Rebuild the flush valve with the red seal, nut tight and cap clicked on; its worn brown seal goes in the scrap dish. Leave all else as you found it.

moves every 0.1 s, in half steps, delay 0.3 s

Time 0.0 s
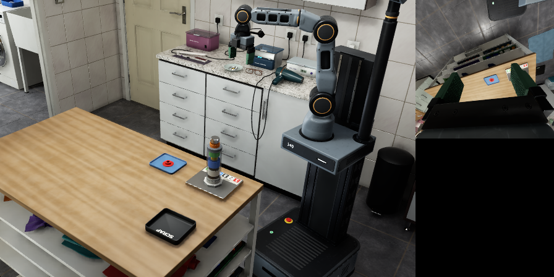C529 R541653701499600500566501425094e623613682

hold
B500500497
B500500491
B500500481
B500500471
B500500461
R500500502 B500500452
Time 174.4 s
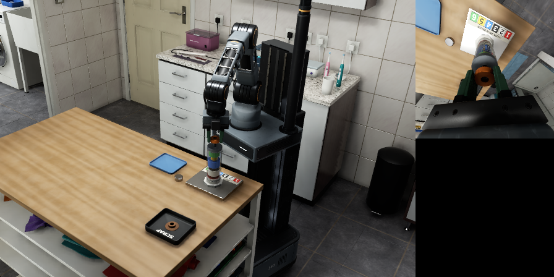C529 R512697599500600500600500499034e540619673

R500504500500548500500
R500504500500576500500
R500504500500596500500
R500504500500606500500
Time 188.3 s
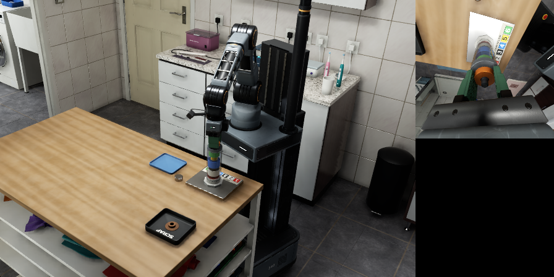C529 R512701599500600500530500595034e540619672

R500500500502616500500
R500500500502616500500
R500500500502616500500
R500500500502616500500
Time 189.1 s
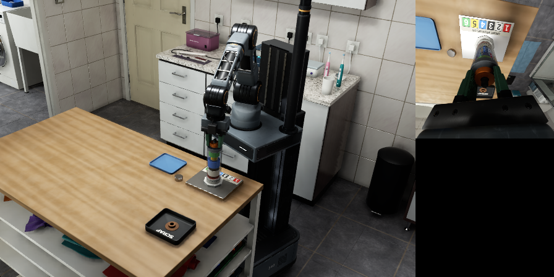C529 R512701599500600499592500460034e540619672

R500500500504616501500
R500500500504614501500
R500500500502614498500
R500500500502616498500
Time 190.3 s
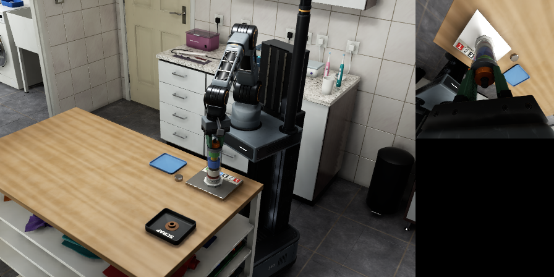C529 R512702599499600499403499477034e540619672

hold
hold
hold
R500500500500496500500
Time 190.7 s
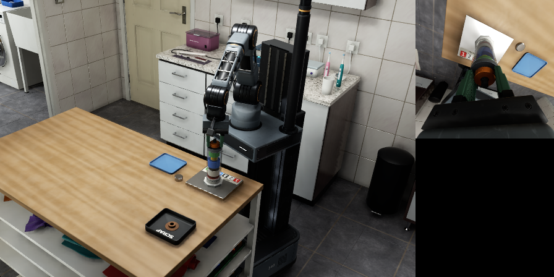C529 R512702599499600500400499502042e540619672

R500500500500474500500
R500500500500448500500
R500500502500418500500
R500500502500396500500
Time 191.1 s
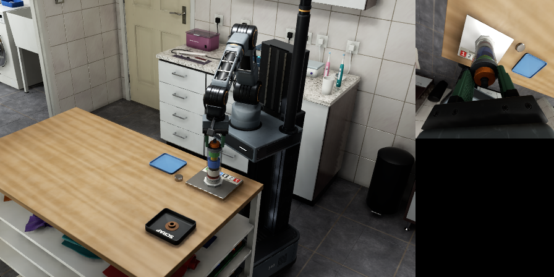C529 R512702599500600500400500498047e540619672

R500500500500386498500
R500500500500386498500
R500500500500384500500
R500498500500384500500
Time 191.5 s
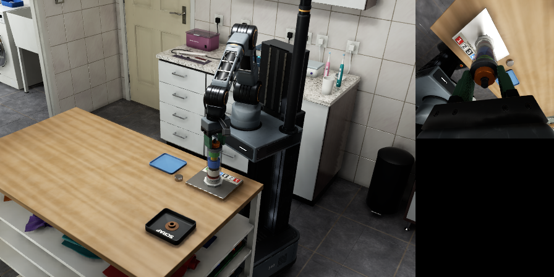C529 R512702599500600500420500440047e540619672

R500498500500386498500
R500500500500386498500
R500502500498384500500
R500500500498382500500
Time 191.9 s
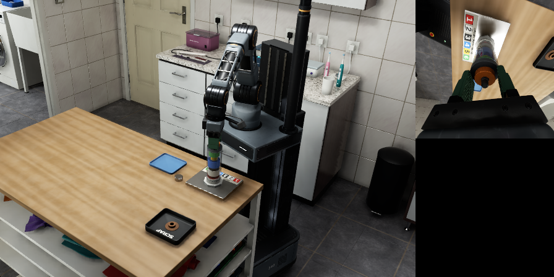C529 R512701599500600500491500400047e540619672

R500500500500384500500
R500500500500384500500
R500500500500384498500
R500498500500384498500
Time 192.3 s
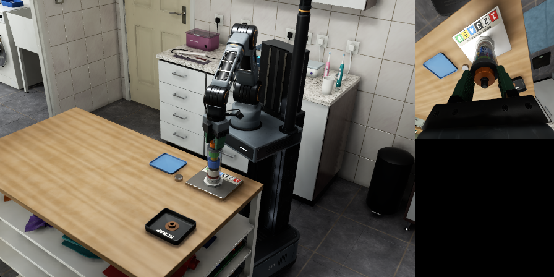C529 R512702599500600500568500427047e540619672

R500500500500384500500
R500500500500384500500
R500500502500384500500
R500500500500384498500
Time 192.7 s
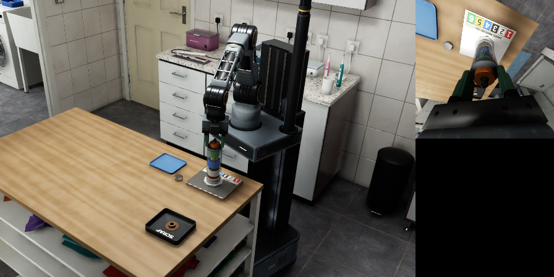C529 R512702599500600500600500502047e540619671

R500500500500384498500
R500500500498386500500
R500500500498386500500
R500500502500384500500
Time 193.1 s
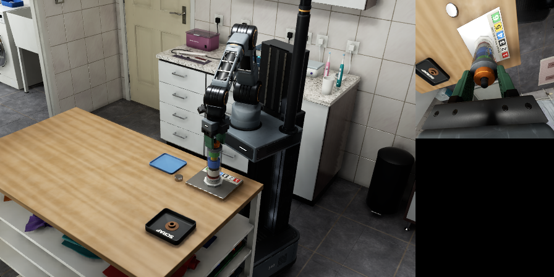C529 R512702599500600500565500576047e540619671

R500500500500384500500
R500500500500388498500
R500498500500406498500
R498498500500430500460
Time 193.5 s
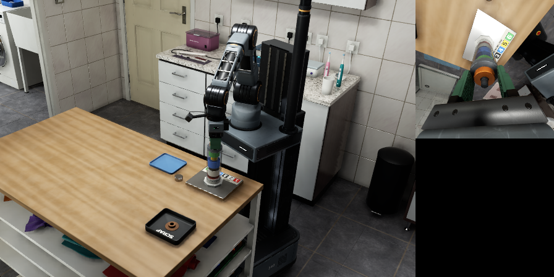C529 R512702599500600500487500599047e540619672

R500498500498460500460
R500500500498486500460
R500502500500498500500
hold
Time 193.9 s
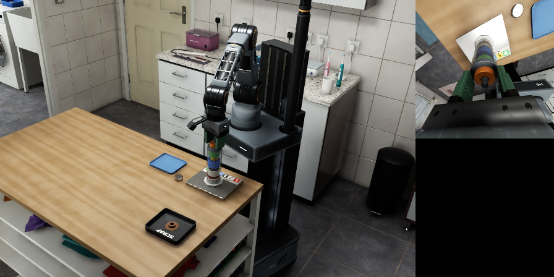C529 R512701599500600500432500573047e540619671

R500500500500500500460
hold
hold
hold
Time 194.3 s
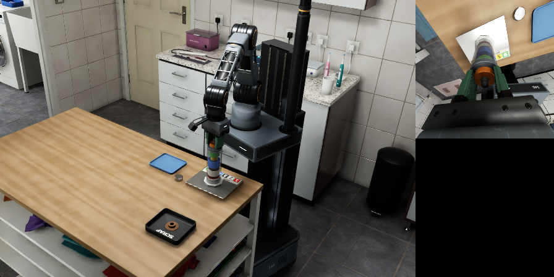C529 R512702599500600500430500572035e540619672

R500500500500526500500
R500500500500554500500
R500500500500582500500
R500500500500602500500
R500500500500612502500
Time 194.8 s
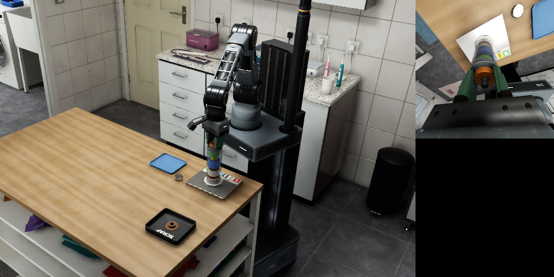C529 R512702599500600500439500579034e540619671

R500500500502614502500
R500500500502614502500
R500500500502614502500
R500500500502614502500
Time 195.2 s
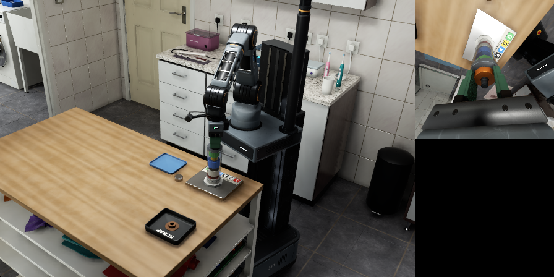C529 R512702599500600500508500600034e540619672

R500500500502614500500
R500500500502614500500
R500500500502614500500
R500500500502612500500
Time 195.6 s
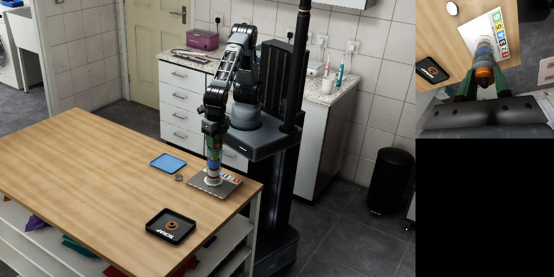C529 R512702599500600499579500562034e540619672

R500500500504614501500
R500500500504616501500
R500500500502616500500
R500500500502614500500
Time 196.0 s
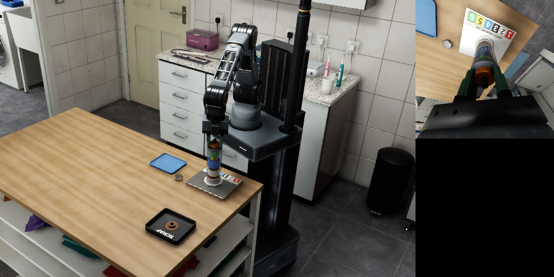C529 R512702599500600499599500485034e540619672

R500500500502612500500
R500500500502614500500
R500500500502614500500
R500500500502614500500
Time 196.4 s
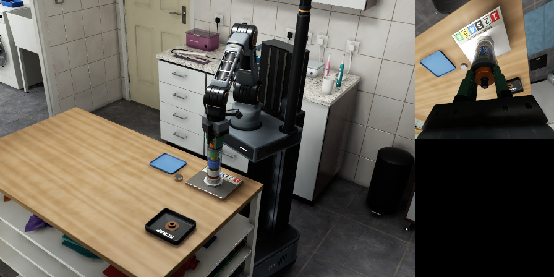C529 R512702599500600499556499417034e540619672

R500500500502614498500
R500500500502614498500
R500500500502610498500
R500500500502594498500
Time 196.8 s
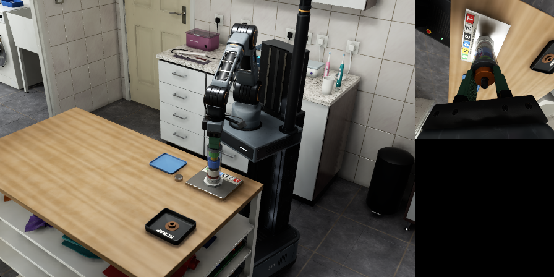C529 R512702599499600499476499403034e540619672

R500500500502576498500
R500500500502566498500
R500500500502564498500
R500500500500564500500
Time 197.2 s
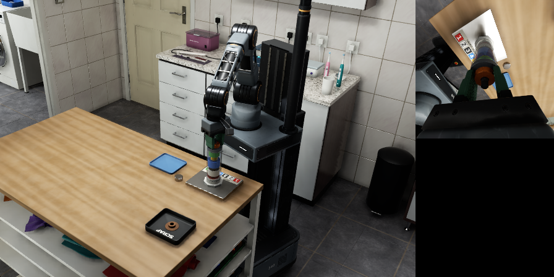C529 R512702599499600499418499443034e540619672

R500500500500562500500
R500500500500542500500
hold
hold
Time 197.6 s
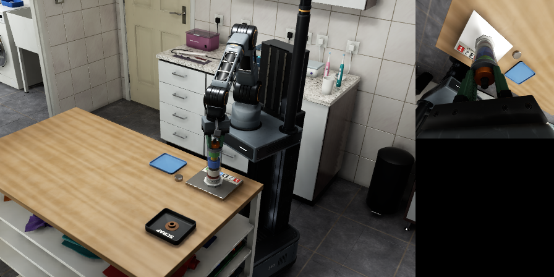C529 R512702599500600500402500483034e540619671

hold
R500500500500506500521
hold
hold
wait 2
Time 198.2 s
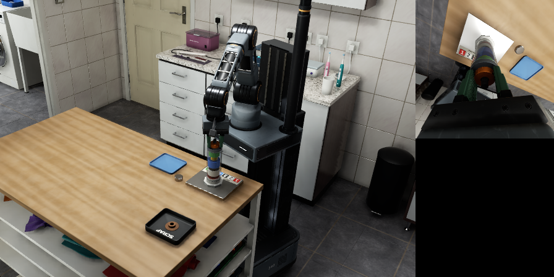C529 R512702599500600500400500494034e540619671

hold
hold
hold
R500480500500496500500
